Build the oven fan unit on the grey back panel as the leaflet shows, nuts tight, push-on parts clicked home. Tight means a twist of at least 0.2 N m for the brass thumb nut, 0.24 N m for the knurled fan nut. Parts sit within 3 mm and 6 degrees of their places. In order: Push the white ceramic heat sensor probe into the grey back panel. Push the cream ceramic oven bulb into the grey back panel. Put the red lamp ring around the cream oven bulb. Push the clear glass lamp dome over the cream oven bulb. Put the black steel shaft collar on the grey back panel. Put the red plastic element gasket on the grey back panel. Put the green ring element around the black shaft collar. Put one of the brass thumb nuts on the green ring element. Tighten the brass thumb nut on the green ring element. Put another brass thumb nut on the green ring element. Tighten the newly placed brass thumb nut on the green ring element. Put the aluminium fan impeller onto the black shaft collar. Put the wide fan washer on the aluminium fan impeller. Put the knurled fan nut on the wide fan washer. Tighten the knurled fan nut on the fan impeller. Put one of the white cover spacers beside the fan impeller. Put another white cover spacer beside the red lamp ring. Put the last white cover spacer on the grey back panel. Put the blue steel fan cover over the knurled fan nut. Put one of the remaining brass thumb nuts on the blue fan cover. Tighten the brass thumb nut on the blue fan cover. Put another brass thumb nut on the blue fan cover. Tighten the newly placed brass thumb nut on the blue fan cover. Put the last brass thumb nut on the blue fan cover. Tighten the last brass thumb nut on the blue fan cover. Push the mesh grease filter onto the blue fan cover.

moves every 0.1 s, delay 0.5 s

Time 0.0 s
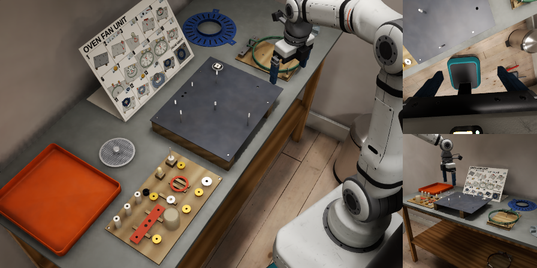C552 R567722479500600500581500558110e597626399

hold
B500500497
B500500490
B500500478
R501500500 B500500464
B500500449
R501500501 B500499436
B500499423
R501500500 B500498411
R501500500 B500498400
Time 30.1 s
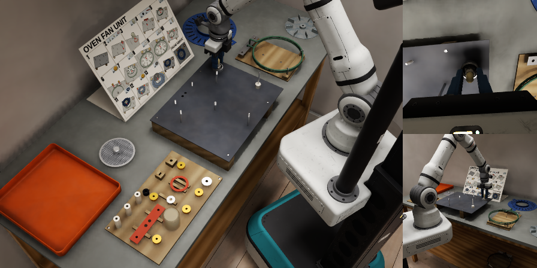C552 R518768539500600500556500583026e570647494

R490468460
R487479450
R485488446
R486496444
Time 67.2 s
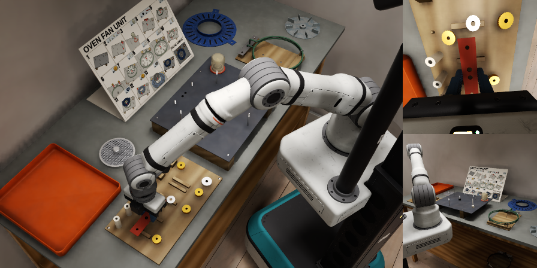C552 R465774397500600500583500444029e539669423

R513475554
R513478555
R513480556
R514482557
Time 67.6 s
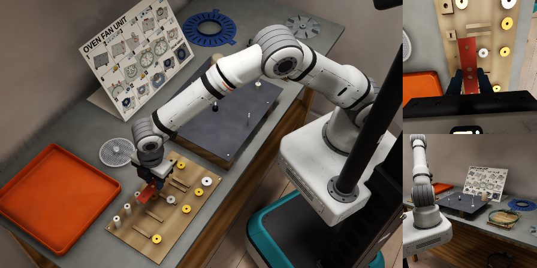C552 R470762418500600499583500444029e547656435

R514484557
R514486558
R513489558
R514493559
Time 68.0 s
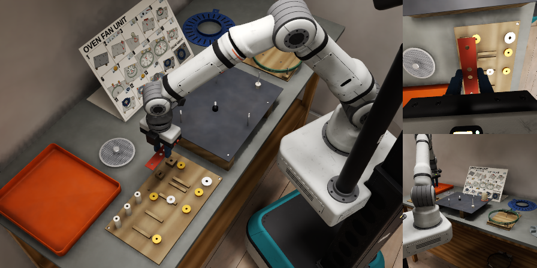C552 R475754437500600499583500444029e554647446

R514496559
R514502559
R513507558
R513517555
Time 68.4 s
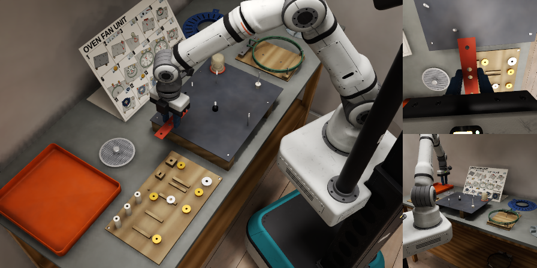C552 R482748463500600499583500444029e561642456

R513525551
R511532542
R508534532
R505530520
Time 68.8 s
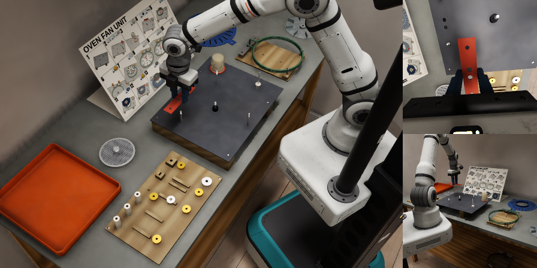C552 R487749483500600499583500444029e564641465

R502522512
R501512505
hold
hold
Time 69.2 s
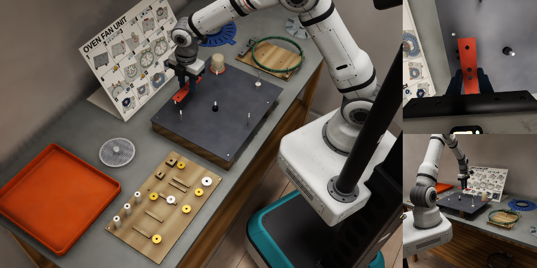C552 R492760501500600499583499444029e561645475

hold
hold
R495501503
R490503506
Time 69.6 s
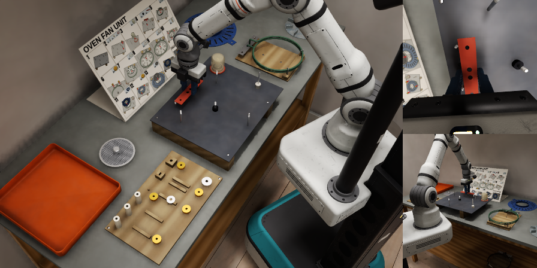C552 R492767504500600500583500444029e558647477

R488505508
R489504507
R494503504
R497504502
R500505500
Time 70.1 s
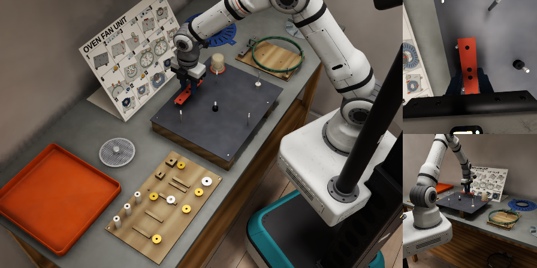C552 R491767505500600500583500444029e557649478

R500505500
R500505500
R500505500
R500506500
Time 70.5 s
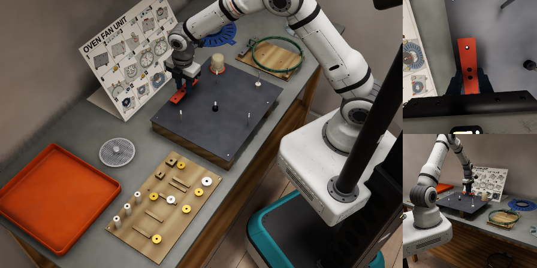C552 R488769507500600500583500444029e555651479

R500506500
R500506500
R500505500
hold
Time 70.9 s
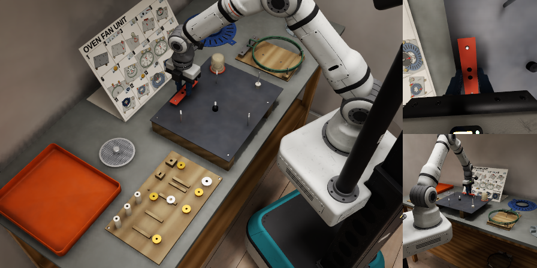C552 R488771507500600500583500444029e554652480

hold
R500501499500500500511
hold
hold
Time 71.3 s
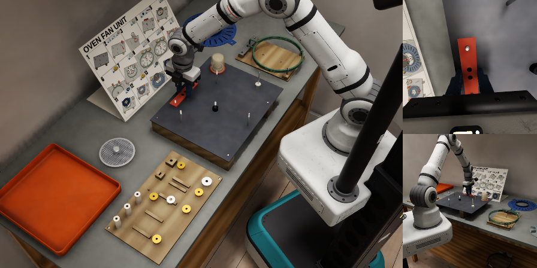C552 R488773507500600500583500444029e553653480

hold
hold
hold
R501491500
R502479502500500500512
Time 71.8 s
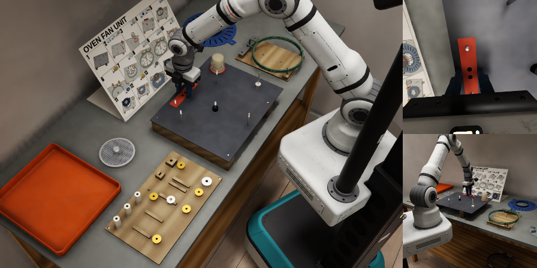C552 R488773507500600500583500444040e553653480

R508466510
R516462519
R525465529
R531471536
R535478540
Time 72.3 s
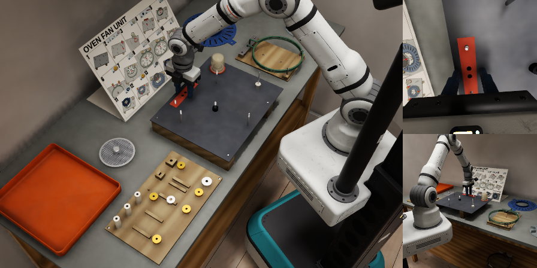C552 R488770507500600500583500444040e554652480

R536483541
R536488542
R537492542
R537496543
